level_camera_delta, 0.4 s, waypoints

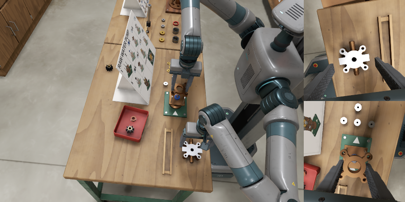R 178 796 611, 0 100 0, 100 0 -8, 56. L 235 864 353, 0 100 0, -100 0 8, 104. Base. Camera 944, 5 83 55, 100 -6 0

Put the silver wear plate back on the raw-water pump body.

R500510500500500500490 L500539499500500500500 B500500500
